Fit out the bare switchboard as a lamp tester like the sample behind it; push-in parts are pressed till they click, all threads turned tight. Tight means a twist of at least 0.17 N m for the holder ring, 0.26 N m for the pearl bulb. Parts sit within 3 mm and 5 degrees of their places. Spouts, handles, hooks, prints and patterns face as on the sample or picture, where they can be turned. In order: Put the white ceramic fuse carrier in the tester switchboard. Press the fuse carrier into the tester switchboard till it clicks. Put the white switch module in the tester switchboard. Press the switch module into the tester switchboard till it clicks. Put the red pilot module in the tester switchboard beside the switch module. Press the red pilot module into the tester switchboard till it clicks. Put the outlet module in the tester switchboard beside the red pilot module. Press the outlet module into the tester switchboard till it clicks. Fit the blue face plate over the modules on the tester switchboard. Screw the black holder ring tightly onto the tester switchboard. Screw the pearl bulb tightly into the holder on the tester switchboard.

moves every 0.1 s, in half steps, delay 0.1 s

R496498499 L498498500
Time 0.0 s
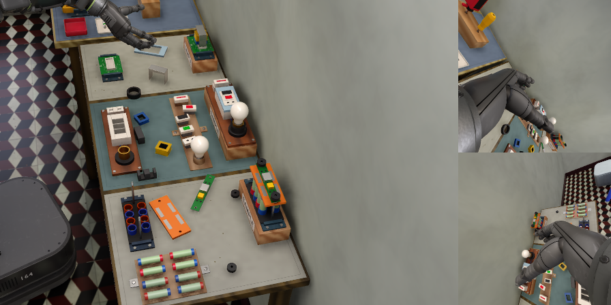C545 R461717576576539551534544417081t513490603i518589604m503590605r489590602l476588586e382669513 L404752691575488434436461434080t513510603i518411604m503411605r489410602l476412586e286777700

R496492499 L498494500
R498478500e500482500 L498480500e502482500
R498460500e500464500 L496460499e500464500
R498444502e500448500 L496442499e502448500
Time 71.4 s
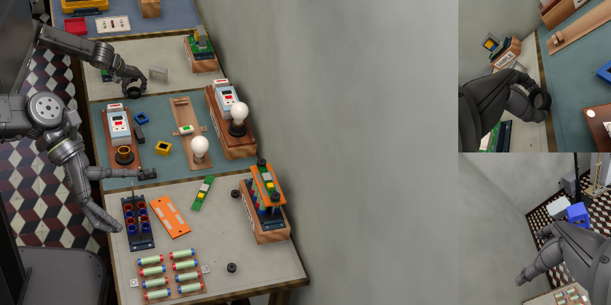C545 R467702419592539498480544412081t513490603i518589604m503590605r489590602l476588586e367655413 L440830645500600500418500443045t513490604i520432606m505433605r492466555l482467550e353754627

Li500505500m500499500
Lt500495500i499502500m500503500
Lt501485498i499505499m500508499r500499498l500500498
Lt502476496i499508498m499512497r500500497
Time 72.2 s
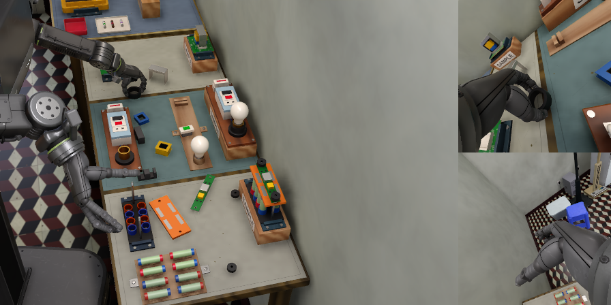C545 R467702419592539498480544412081t513490603i518589604m503590605r489590602l476588586e367655413 L440830645500600500418500443040t513488604i520435605m505435605r492466553l482467548e353753627

L497404493508502492500r500500498l500500498e466462517
L499400469511504488500e457472499
L498410436512506482500m499512496r500500498l500500498
L497440401511508480500
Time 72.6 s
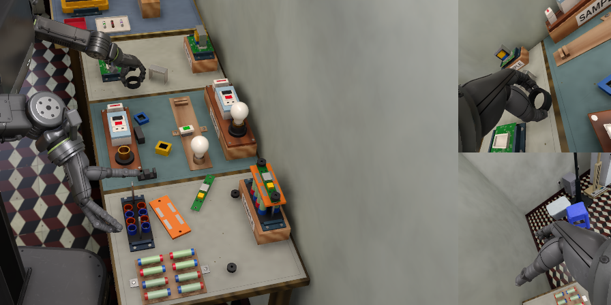C545 R467702419592539498480544412081t513490603i518589604m503590605r489590602l476588586e367655413 L440816644504600504417506444040t512488604i520435605m506435606r492466550l482466545e348748629

L498468379509508477500
L499488365509508475500t502476495r500499498l500499499
L500496359507508477500e465546380
L500498359506510483500e473538388
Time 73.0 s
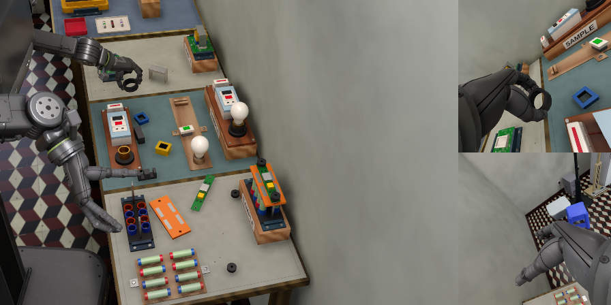C545 R467702419592539498480544412081t513490603i518589604m503590605r489590602l476588586e367655413 L440809626516598510416519448040t512488604i520435605m505436605r492466549l482466544e340753616

L502500361500510490500e486530403
L503500362496510501500e505526438
L505500362489508512500r500499500l500499499e522526466
L505498364486508519500e536530477
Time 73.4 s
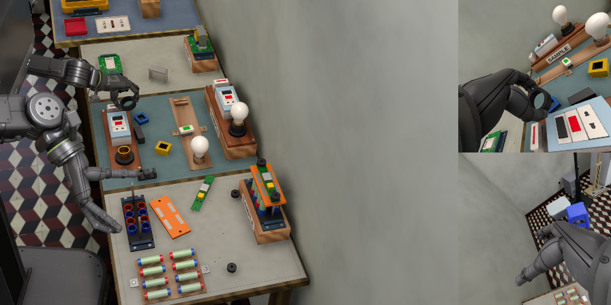C545 R467702419592539498480544412081t513490603i518589604m503590605r489590602l476588586e367655413 L440809603523597511415526453040t512489604i520435605m505436605r492465547l482465543e337759599

L505500364485510523500e548534486
L504506370487510524500e555536481
L504514378489510524500e566536490
L502526404493508523500e560532486
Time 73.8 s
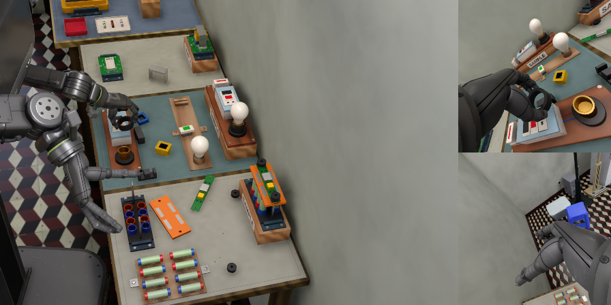C545 R467702419592539498480544412081t513490603i518589604m503590605r489590602l476588586e367655413 L441809581513599503411513456040t512489604i520435605m505436605r492465547l482464543e343764595

L503532431497506522500e550526484
L500528461
hold
L499506496499502504500
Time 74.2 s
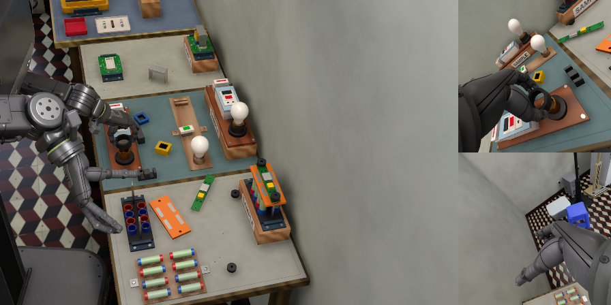C545 R467702419592539498480544412081t513490603i518589604m503590605r489590602l476588586e367655413 L442813567502600501409502458040t512489604i520435605m505436605r492465547l482464543e352769592

hold
hold
hold
L499512504
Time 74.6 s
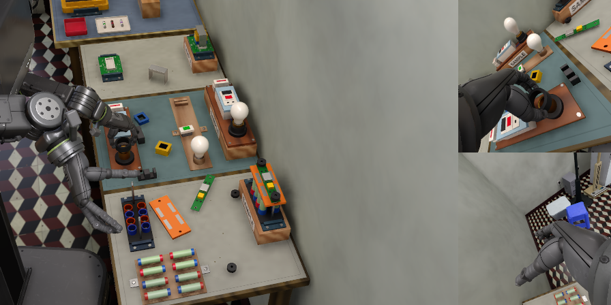C545 R467702419592539498480544412081t513490603i518589604m503590605r489590602l476588586e367655413 L441814566500600500409500459040t512489604i520435605m505436605r492465547l482464543e353769592

L499524504
L499530504
L499528504
L500526502
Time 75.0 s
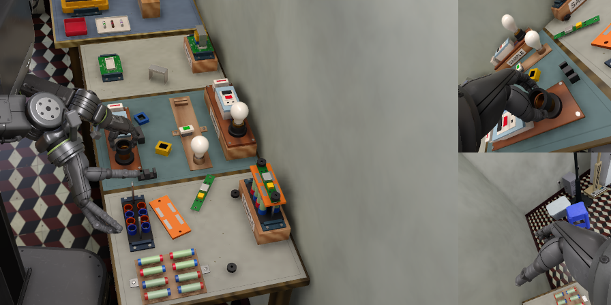C545 R467702419592539498480544412081t513490603i518589604m503590605r489590602l476588586e367655413 L442818567500600500409500459040t512489604i520435605m505436605r492465547l482464543e353769592

L500524502
L500524502e507502508
L500522502e509502514
L500516502e509502514
